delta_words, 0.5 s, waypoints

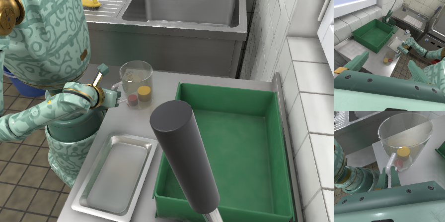R -186 606 662, 29 61 74, 93 0 -37, 9. L -103 258 917, 13 54 -83, -98 -4 -19, 110. Camera 688, -2 72 69, 100 2 0

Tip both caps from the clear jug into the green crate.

R up 48 tipaway 0 close 9 L right 0
